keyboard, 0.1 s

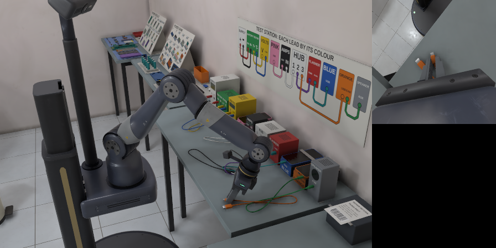R 118 823 1066, -42 91 9, 24 1 97, 11. Base. Camera 1638, -2 45 89, 100 4 0

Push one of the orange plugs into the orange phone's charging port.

> d2 r14 x11
